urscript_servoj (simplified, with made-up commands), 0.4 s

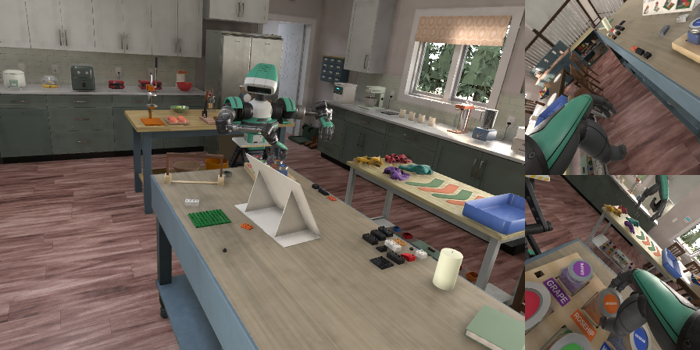R joints 84 33 -74 67 113 -83 -68, 540 -105 99, 0 0 -100, -18 98 0, 50, tips 15 15 124, 24 79 125, 6 80 125, -10 40 62, -21 39 56. L joints 70 78 -47 126 72 -84 45, 440 276 193, -1 0 -100, -100 0 1, 61, tips 15 -9 124, 24 -84 125, 6 -85 125, -10 -40 66, -22 -39 59. Torso joints 327. Base. Camera 2387 -1125 770, -84 42 -34, 42 90 8
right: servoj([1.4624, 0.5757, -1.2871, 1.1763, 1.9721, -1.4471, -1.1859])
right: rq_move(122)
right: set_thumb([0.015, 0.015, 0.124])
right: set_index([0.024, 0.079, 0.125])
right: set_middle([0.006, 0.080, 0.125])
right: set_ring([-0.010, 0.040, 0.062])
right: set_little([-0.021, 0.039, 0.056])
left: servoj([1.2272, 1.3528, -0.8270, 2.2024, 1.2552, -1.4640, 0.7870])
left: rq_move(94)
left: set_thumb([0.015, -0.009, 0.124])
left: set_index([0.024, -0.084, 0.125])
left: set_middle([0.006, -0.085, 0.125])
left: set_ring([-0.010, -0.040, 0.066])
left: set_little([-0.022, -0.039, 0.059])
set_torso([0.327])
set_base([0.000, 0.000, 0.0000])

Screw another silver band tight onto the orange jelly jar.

right: servoj([1.4632, 0.6902, -1.3244, 1.3660, 1.9025, -1.2457, -0.8656])
right: rq_move(158)
right: set_thumb([0.016, 0.030, 0.122])
right: set_index([0.023, 0.071, 0.125])
right: set_middle([0.007, 0.071, 0.124])
right: set_ring([-0.010, 0.041, 0.058])
right: set_little([-0.021, 0.040, 0.053])
left: servoj([1.2260, 1.3543, -0.8274, 2.2038, 1.2549, -1.4624, 0.7876])
left: rq_move(93)
left: set_thumb([0.015, -0.008, 0.124])
left: set_ring([-0.010, -0.040, 0.065])
left: set_little([-0.022, -0.040, 0.059])
set_base([0.000, 0.000, 0.0002])
